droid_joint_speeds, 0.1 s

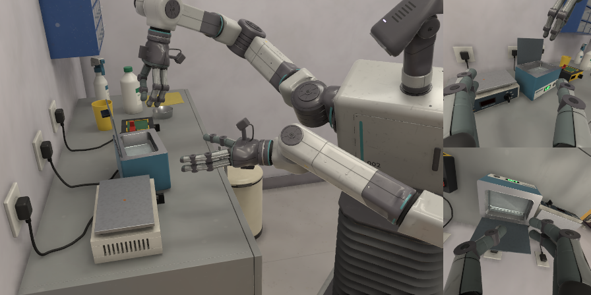R joints 75 125 -32 99 -68 94 98, 421 -606 248, 27 -11 -96, 35 94 -1, 37, tips 0 -27 144, 12 27 146, -12 28 146. L joints 100 -6 -76 94 -153 30 -42, 478 -406 168, 28 -96 -7, -96 -28 0, 126, tips 0 75 146, 12 -74 147, -12 -74 147. Torso joints 74. Camera 1208 161 609, -75 -51 -43, -55 83 -4

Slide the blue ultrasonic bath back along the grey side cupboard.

[0.15, -0.06, -0.21, 0.08, 0.02, 0.00, -0.61, 0.71, 0.000, -0.055, 0.013, 0.000, 0.050, 0.006, 0.000, 0.030, 0.016, 0.00, 0.00, 0.00, 0.00, 0.00, 0.00, 0.00, 0.00, 0.000, 0.000, 0.000, 0.000, 0.000, 0.000, 0.000, 0.000, 0.000, 0.000]
